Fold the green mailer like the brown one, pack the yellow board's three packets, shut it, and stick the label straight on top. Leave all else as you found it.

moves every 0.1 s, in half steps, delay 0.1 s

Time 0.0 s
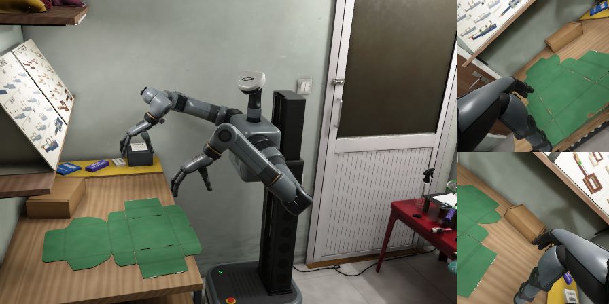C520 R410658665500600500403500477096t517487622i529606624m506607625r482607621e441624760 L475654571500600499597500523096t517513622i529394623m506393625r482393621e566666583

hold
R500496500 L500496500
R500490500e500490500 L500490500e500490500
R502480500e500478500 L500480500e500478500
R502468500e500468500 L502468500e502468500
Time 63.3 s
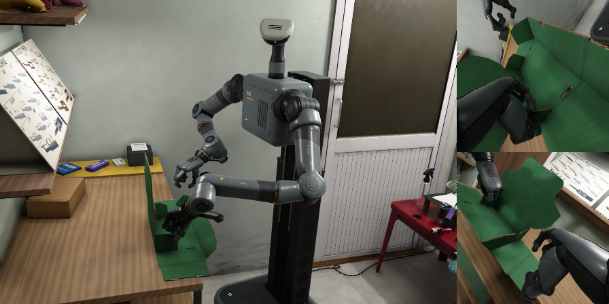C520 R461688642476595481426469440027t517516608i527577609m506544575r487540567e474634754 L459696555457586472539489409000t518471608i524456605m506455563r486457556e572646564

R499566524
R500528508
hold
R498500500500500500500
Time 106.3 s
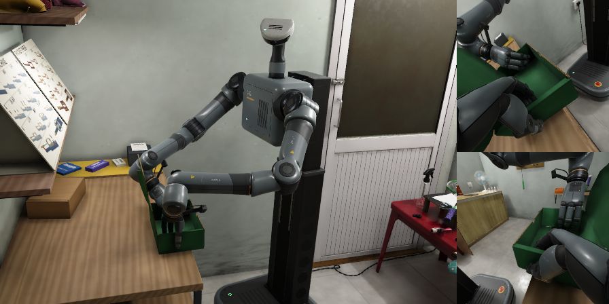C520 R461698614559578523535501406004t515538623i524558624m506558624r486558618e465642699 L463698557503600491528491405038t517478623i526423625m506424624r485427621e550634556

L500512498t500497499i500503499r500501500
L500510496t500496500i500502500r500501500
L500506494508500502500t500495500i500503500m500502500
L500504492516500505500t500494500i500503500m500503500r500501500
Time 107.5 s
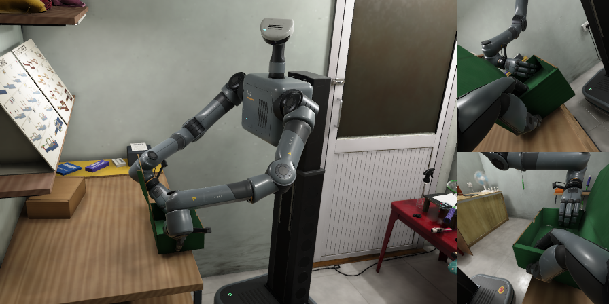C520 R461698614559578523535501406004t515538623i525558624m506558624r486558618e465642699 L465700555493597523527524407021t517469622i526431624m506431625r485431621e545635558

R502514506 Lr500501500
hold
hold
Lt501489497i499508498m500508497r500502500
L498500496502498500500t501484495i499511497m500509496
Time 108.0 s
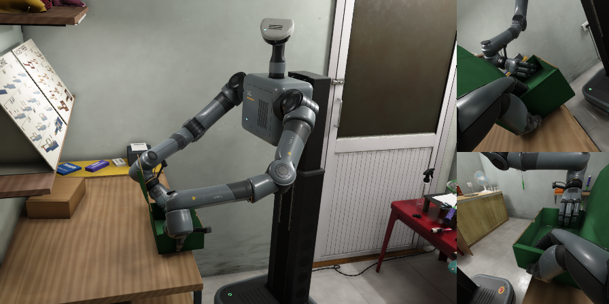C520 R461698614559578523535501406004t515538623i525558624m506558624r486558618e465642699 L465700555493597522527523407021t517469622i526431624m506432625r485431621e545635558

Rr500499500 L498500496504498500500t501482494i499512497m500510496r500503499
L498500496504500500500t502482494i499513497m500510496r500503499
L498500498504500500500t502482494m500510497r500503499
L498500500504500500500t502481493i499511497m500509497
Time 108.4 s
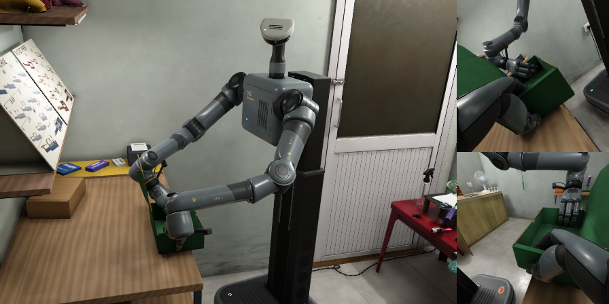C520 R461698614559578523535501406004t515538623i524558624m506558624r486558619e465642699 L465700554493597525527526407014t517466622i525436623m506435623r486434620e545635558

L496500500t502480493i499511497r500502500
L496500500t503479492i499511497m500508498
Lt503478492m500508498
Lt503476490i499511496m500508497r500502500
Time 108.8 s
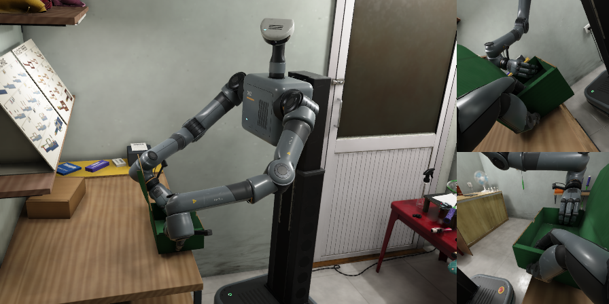C520 R461698614559578522535501406004t515538623i524558624m506558624r486558619e465642699 L465700554493596526527527408009t517465622i525439623m506439623r486436620e544635558

Li499512496m500509497
L496500502502500502500t504475490i499513496r500502500
L496500502506500502500m500509497r500502500
hold
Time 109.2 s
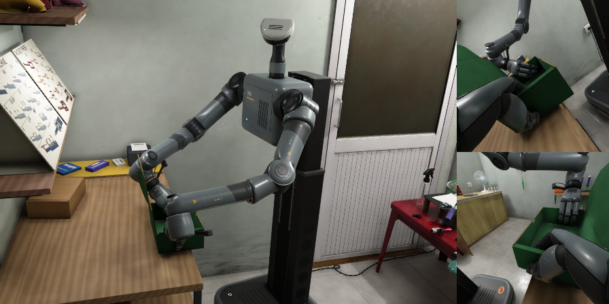C520 R461698614559578522535501406004t515538623i524558624m506558624r486558619e465642700 L465699554492596527527528408004t517463622i525442623m506442623r486438620e545635558

L496498504506500500500r500502500
L496498504r500502500
hold
hold
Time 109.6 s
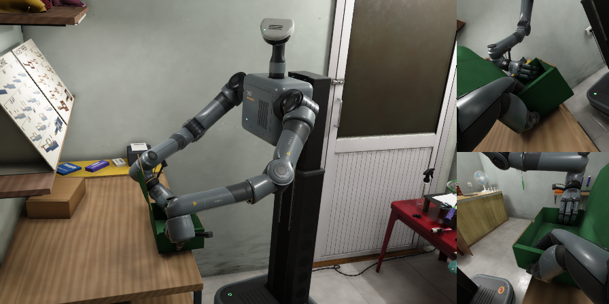C520 R461698614559578522535501406004t515538623i524558624m506558624r486558619e465642700 L465699554492595529527530409005t516463622i525442623m506442624r486440620e544635559

L498502504491500510500t503479492i499509497r500502500
L500504504479498519500t503484494i500506498m500505498r500501500e563512486
L502504506475496523500t502488496i500504499m500504498
L504506506475496523500t502491497i500503499m500504498
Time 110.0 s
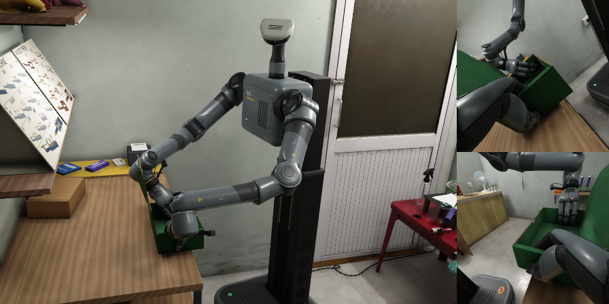C520 R461698614559578522535501406004t515538623i524558624m506558624r486558619e465642700 L465700553483597519526523406005t517463622i525442623m506441624r486440621e550636557

L502508504477496525500t501493498i500502499m500503498
L502508504476496527500t501494498i500501499
L504510504478494529500t500495499i500501500
L502510502482494529500t500496499m500503499
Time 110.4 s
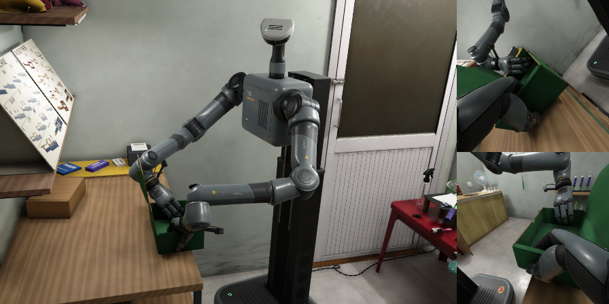C520 R461698614559578523535501406004t515538623i524558624m506558624r486558619e465642699 L465700554465594500526510404005t517463622i525441623m506441624r486440621e564639557

L502510502484496529500i500501500
L500510500486498527500t501495499
L500510500489498523500
L498512500489496523500
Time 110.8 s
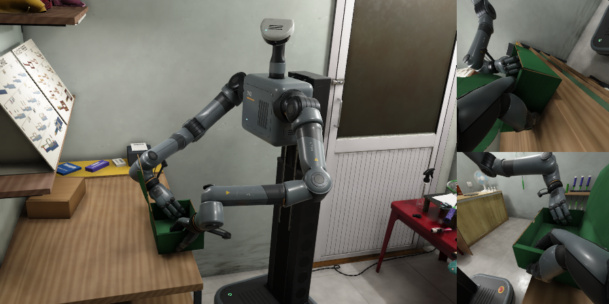C520 R461698614559578523535501406004t515538623i524558624m506558624r486558619e465642699 L465701554447584489526504404006t517463623i525441623m506441624r486440621e575642559

L496514498491496521500
L496514498491498521500
L498518498493498516500t499495499m500504499
L502520498495500512500
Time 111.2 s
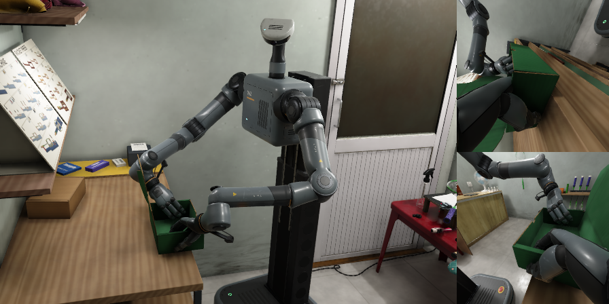C520 R461698614559578522535501406004t515538623i524558624m506558624r486558619e465642699 L464701554437575483528502404006t518464623i525441623m506441624r486440621e580644562

Lt500493498i500502500m500503500
Lm500503499
hold
L500520498
R502512504505502490500t506525489i499483493m500495498 L500518498498500506500t500491497i500503499m500504499
R502510504502502500500t505522491i499485494m500496498 L498514498500500494500t501487495i500505498m500505498
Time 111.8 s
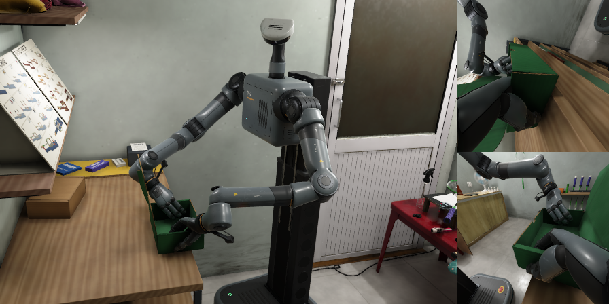C520 R461699614559578522535501406004t515538623i525558624m506558624r486558619e465642699 L464701554436575482528501404006t518464623i525441624m506441625r486440620e581644563

R502506502497502512500t505520492i499487495m500497499r500500501 L496510498505502482500i500506498
R502502500493502520500t505518493e500504538 L494504498507500476500m500506498r500501500
R504500500491502525500t504516494i499488496m500498499 L494500500508500472500t502487496
R504500502490502529500i499489496r500498499 L494500500508500468500
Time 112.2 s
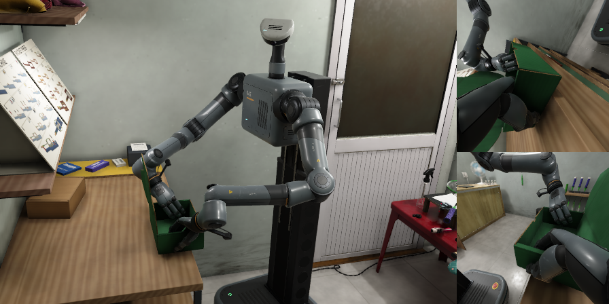C520 R461699614550584519534501406004t516538623i525558625m506559624r486559620e465643705 L464701553446583485529501404005t517463622i525442624m506441624r486440620e577642560

R506500502490504531500t503515495 L494500498508500466500
R506500502490506531500r500500501 L494502498510500467500
R506500502488504533500t502514495i499490496r500501501 L494502498510500467500
R504502502488504533500i499490497 L494502498510500467500
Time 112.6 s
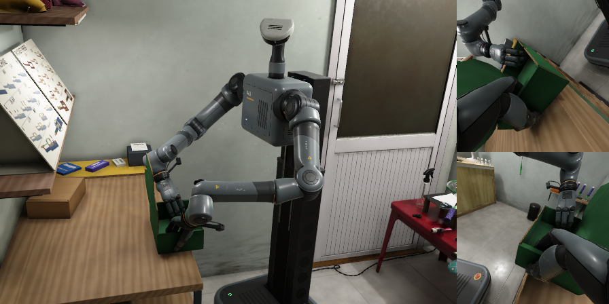C520 R461698614530595512530502405005t516537623i524558624m506559624r486559620e466644714 L464701553467594490529500404005t517463623i525442624m506442625r486440621e567639557

R504502502488504533500r500498499 L494502498510500465500
R506502502490504531500i499491497 L494502498510500465500
R504502502491504525500 L494502498508500468500
R502502500495502516500 L498502500505500480500
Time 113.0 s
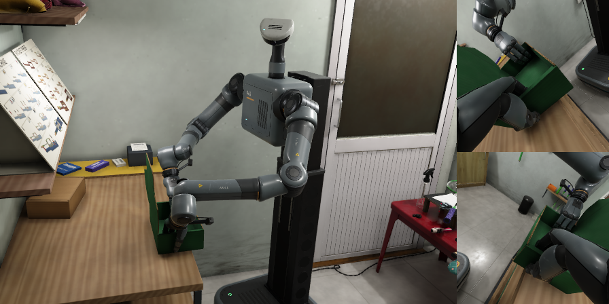C520 R462698614507600502527501404005t516537623i524558625m506559624r486559621e470646722 L463701553491600498529501404004t517463623i525442624m506442625r486440621e553636556

L500502500
Lt503487496r500502500
hold
B501500500
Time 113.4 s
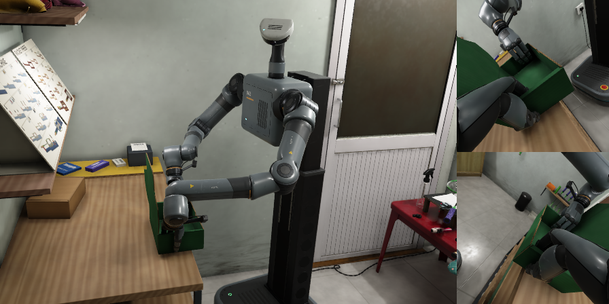C520 R462698614500600500526500403005t516537623i524557624m506559624r486559621e471647724 L463701553500600501529501404005t517463623i525441624m506442625r486440621e548635557

B508500498
B520500493
R496502498 B535500488
Rt501514495r500499500 B546499483
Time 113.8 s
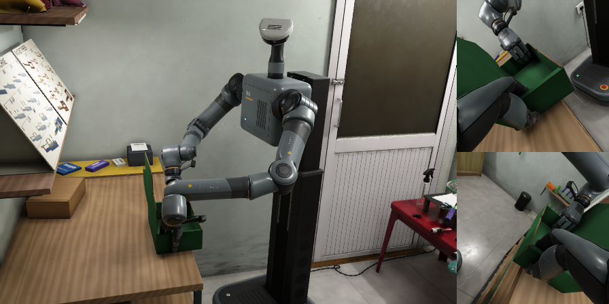C520 R459698614500600500526500403005t516537623i524557624m506559624r486559621e468647723 L461700552499600500529500404005t517463623i525441624m506442625r486441621e544635555

B554499480
B557499480
B557499482
Lt503487495r500503499 B552499483
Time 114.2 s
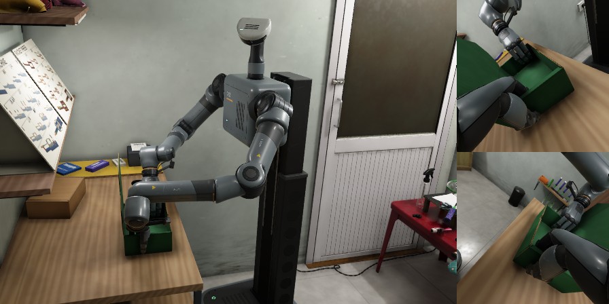C520 R435698609500600500520500402005t516537623i524557624m506559624r486560621e451647718 L433701548500600500523501403005t517463623i525441624m506442625r486441621e518635547

Rr500497499 B542499486
B530499491
B516500496
hold
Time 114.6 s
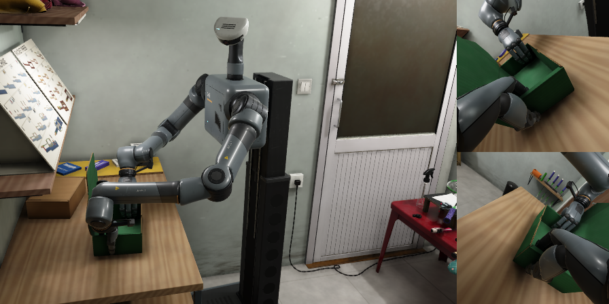C520 R415698607501600500516500401005t516537623i524557624m506559624r486559621e436647715 L410701546500600501519501402005t518463623i525442624m506442625r486442621e495634540

hold
hold
hold
hold
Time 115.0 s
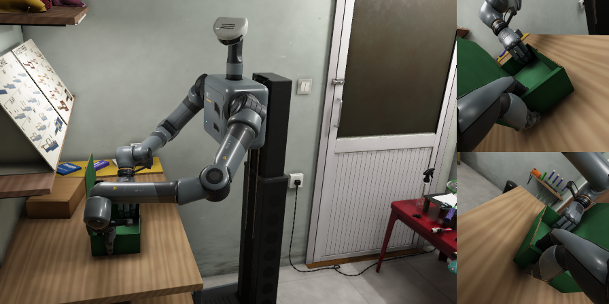C520 R415698607500600500516500401005t515537623i524557624m506559624r486559621e435647715 L410701546500600501519501402005t518463623i525442624m506442625r486441621e494635540

R490500529500498500500t502517494i499491497m500497499 L494500532500498500500t503484494i499507497m500506497
R484502561500496500500t502518493i499490496 L494500564500496500500t504483493i499508497m500507497
R482502575500494500500t502519493i499489496m500496499 L493500578500494500500t504482493
R480500575 L491500580500494500500
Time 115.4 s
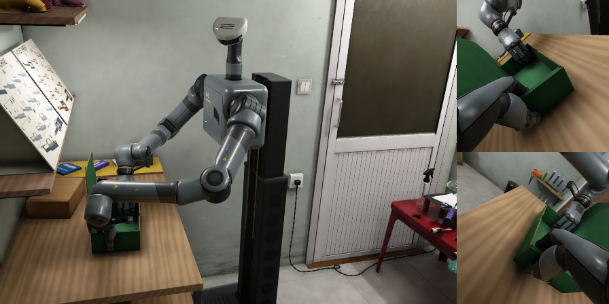C520 R413698613500600500517500402005t515537623i524557624m506559624r486559621e435645720 L409701552500600500520500402004t518463623i525442623m506442624r486442621e496636541

R478502573500496500500 L489500578500494498500
R480502571500494500500 L490500576500494498500
R480502571500494500500 L490500576502494500500
R480502571500494500500 L491500578502494500500
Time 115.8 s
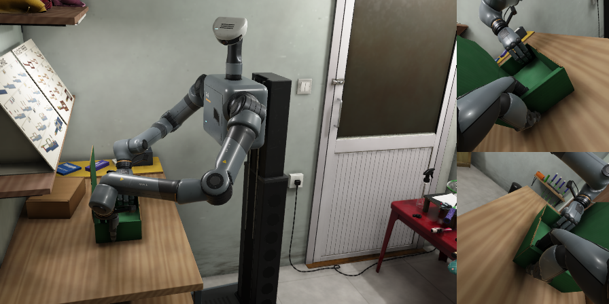C520 R408698629500600500521500402004t515537623i524557624m506558624r486559621e437640732 L407701568500600500524500403004t518463623i524442623m506442624r486442621e496640544

R480502571500494500500 L491498580500494500500
R480502571500496500500 L489498580500494500500
R480502571500496500500 L489498578502494500500
R480502569500494500500 L491500578502496500500
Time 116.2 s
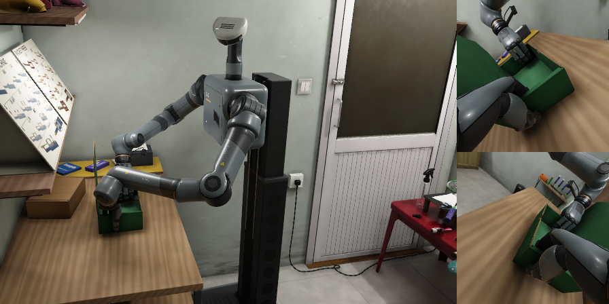C520 R404698645500600500524500403004t515536623i524556624m506558624r486559621e440633742 L405701584500600500528500404004t518463623i524443623m506443624r486442621e495643548

R480502569500494500500 L492500574500496500500
R482502565498494500500 L492498564500496500500
R488502541 L494498538
hold
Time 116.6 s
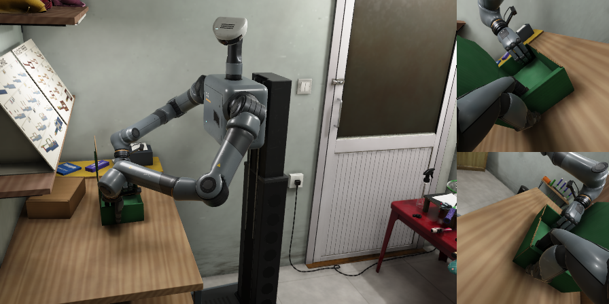C520 R400699660500600500528500404004t515537623i524557624m506558624r486559621e442627750 L403701599501600500531500405004t518463623i524442623m506443624r486442621e492646553

hold
R500502498502500500500
L500500498500498500500
hold
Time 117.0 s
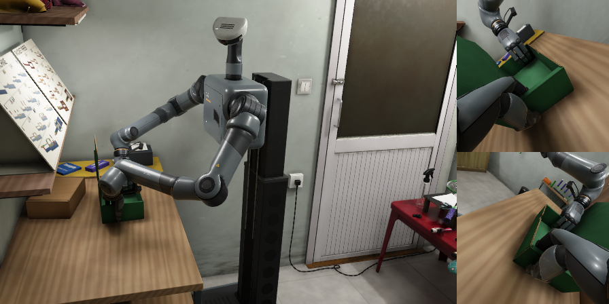C520 R399699661500600500529500404004t515537623i524557624m506558624r486559621e443626750 L402701600500600500531500405004t518463623i525442624m506442625r486442621e492646553

hold
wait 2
L502500500
L502498500
L502498500
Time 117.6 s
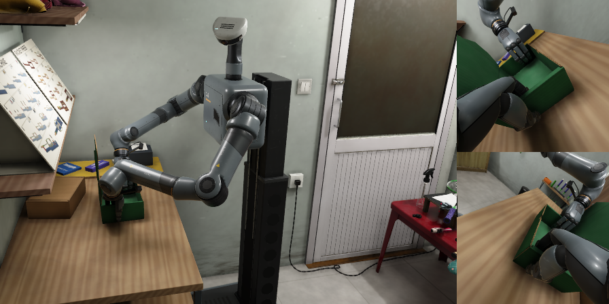C520 R399699661500600500529500404004t515537623i524557624m506558624r486559621e443626750 L403701600500600500532500405004t518463623i525442624m506442625r486442621e492646553

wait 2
Rt502515495i500493497m500497498 Lt502486495i500505498m500505498
Rt501505498i500498499m500499499r500499500 Lt501495498i500502499m500502499r500501500
Rt500499500i500501500m500501500r500501500 Lt500501500i500499500m500499500r500499500
Rt500499500i500501500m500501500r500501500 Lt500501500i500499500m500499500r500498500
Rt500498500i500502500m500502500r500502500 Lt500502500i500498500m500498500r500498500
Rt500498500i500502500m500503500r500503500 Lt500502500i500498500m500498500r500497500
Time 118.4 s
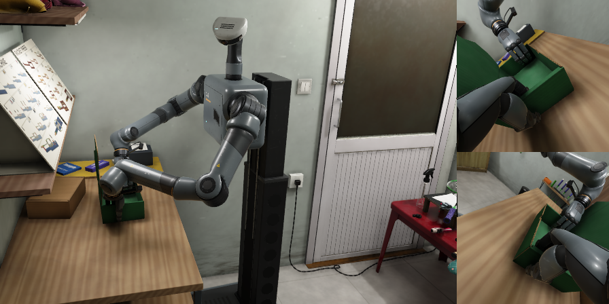C520 R399699661500600500529500404007t515535623i525558624m506560624r486560621e443626750 L403701600500600500532500405008t518465623i525440624m506441625r486441621e492646553

Rt500494500i501506500m500506500r499506500 Lt500506500i501494500m500493500r499494500
Rt501489500i501512500m500511500r499509500 Lt500512501i501488501m500488500r499489500
Rt501485500i501515500m500514500r499510500 Lt499515501i501485501m500487500r499487500
Rt501488500r499510500 Li501490501m500490500r499490500
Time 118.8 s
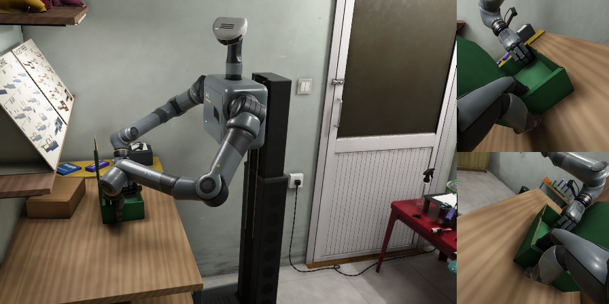C520 R399699662500600500529500404019t515530624i525564624m506566624r486566621e443627750 L403701600500600500532500405019t518470623i525434624m506434625r486435621e492646553

Rt501493500 Lt499507500r499494500
hold
hold
hold
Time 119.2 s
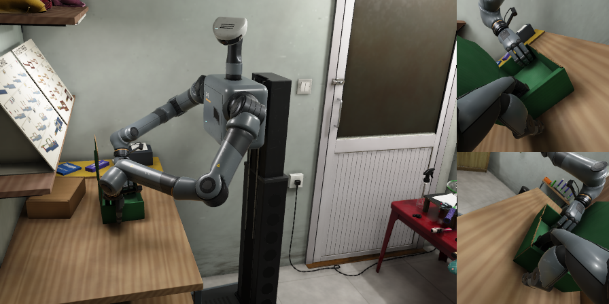C520 R399699662500600500529500404041t516518624i526576624m506576624r485576621e443627750 L403701600500600500532500405041t517482624i526425625m506424625r485424621e492646553

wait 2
R500496500 L500496500
R500476500 L500478500
R500452500 L500452500
R502426502500502500500 L502422500
